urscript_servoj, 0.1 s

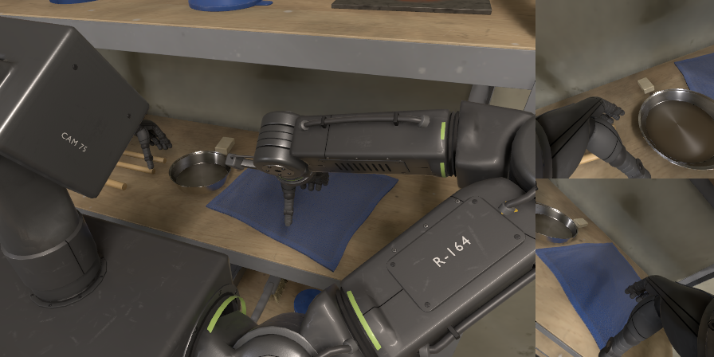R joints 134 46 -111 140 81 -76 94, 395 -115 124, 0 0 -100, 100 0 0, 81, tips 13 -10 103, 18 89 104, 3 90 105, -11 90 102, -24 88 86. L joints 70 72 -59 118 72 -72 64, 508 267 74, -1 -34 -94, -97 -21 8, 81, tips 13 10 103, 18 -89 104, 3 -89 105, -11 -90 102, -24 -88 86. Torso joints 690. Camera -87 -274 558, 73 32 -60, 37 -93 -5
servoj([2.3374, 0.8003, -1.9335, 2.4445, 1.4109, -1.3311, 1.6477]) # right
rq_move(0) # right
set_thumb([0.013, -0.010, 0.103]) # right
set_index([0.018, 0.089, 0.104]) # right
set_middle([0.003, 0.090, 0.105]) # right
set_ring([-0.011, 0.090, 0.102]) # right
set_little([-0.024, 0.088, 0.086]) # right
servoj([1.2252, 1.2544, -1.0219, 2.0553, 1.2561, -1.2553, 1.1218]) # left
rq_move(0) # left
set_thumb([0.013, 0.010, 0.103]) # left
set_index([0.018, -0.089, 0.104]) # left
set_middle([0.003, -0.089, 0.105]) # left
set_ring([-0.011, -0.090, 0.102]) # left
set_little([-0.024, -0.088, 0.086]) # left
set_torso([0.690])

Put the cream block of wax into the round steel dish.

servoj([2.3352, 0.8006, -1.9364, 2.4477, 1.4061, -1.3291, 1.6515]) # right
servoj([1.4447, 1.0716, -1.2352, 1.9670, 1.1919, -1.3331, 1.0989]) # left
set_torso([0.691])
